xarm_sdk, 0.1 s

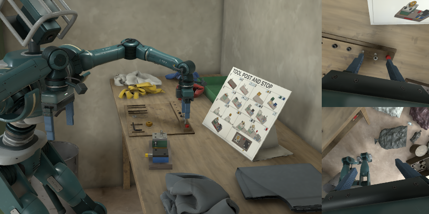R 290 -331 1059, 0 0 -100, 0 -100 0, 110. L 518 399 874, 0 0 -100, 38 -93 0, 66. Base. Camera 857 -1369 1519, -24 92 -32, 97 25 0
right.set_servo_cartesian([289.5, -331.1, 1058.8, -180.0, 0.0, 0.0])
right.set_gripper_position(850)
left.set_servo_cartesian([518.4, 399.1, 874.0, -179.9, 0.0, 22.2])
left.set_gripper_position(507)
base.move(0.0, 0.0, 0.0)

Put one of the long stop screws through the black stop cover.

left.set_servo_cartesian([518.5, 398.5, 874.6, -179.9, 0.0, 22.2])
left.set_gripper_position(218)
base.move(-0.1, -0.1, 0.0)
